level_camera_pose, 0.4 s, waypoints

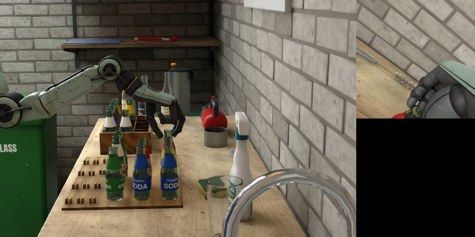R -38 411 1666, 19 98 0, 98 -19 0, 24, tips 19 33 149, 31 75 150, 8 76 150, -13 49 79. Base. Camera 1466, 0 22 98, 100 1 0
R490603666519598500598481500024t500500500i500500500m500500500r500500500 B500500500

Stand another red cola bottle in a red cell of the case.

R490605666519598500598481500004t500502499i500494500m501498500
